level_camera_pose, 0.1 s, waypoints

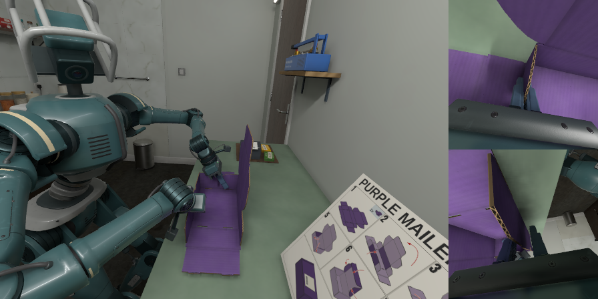R -87 415 549, 5 70 72, -100 3 4, 26. L 27 446 748, 53 85 -2, -3 0 -100, 2. Base. Camera 469, 2 36 93, 100 -5 0
R478604387505570572400503504026 L507612437553585498497500400002 B500500500

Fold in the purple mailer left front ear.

R478599382505570572400504503026 L506614437554584499498500400001
